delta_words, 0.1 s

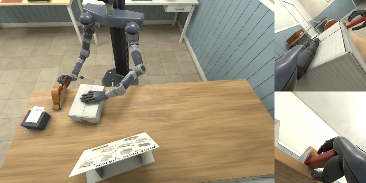R -589 938 657, 5 -10 -99, 0 -100 10, 44, tips 15 17 124, 21 76 125, 4 76 125, -13 77 121, -27 79 110. L -291 899 493, -46 88 -7, 87 47 15, 30, tips 51 -105 75, 27 -146 94, 5 -154 102, -17 -145 97, -40 -124 84. Base. Camera 1745, 3 84 54, 100 -3 0

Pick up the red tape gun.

R down 1 near 1 tipaway 0 close 1t500500500i500500500m500500500r501500500l500500500 L down 10 away 1 tipright 1 open 2t505502500i500500499m499501502r500503503l500500500 B500500500
